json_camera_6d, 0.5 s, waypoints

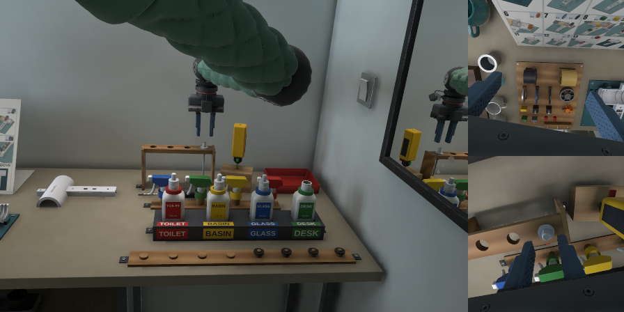R -95 -77 1282, -6 93 35, 99 2 13, 30. L -975 -172 1056, -6 93 35, 100 9 -5, 110. Base. Camera 1383, 7 -93 -35
{"right": {"position": [-0.095, -0.077, 1.282], "rotation": [-0.111, -0.357, 0.927, 0.992, 0.021, 0.127], "gripper": 0.030}, "left": {"position": [-0.975, -0.172, 1.056], "rotation": [0.076, -0.345, 0.936, 0.995, 0.087, -0.049], "gripper": 0.110}, "base": [0.000, 0.000, 0.000]}

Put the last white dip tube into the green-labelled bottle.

{"right": {"position": [-0.096, -0.043, 1.296], "rotation": [-0.111, -0.357, 0.927, 0.992, 0.021, 0.126], "gripper": 0.030}, "left": {"position": [-0.976, -0.171, 1.057], "rotation": [0.076, -0.344, 0.936, 0.995, 0.087, -0.048], "gripper": 0.110}, "base": [0.000, 0.000, 0.000]}
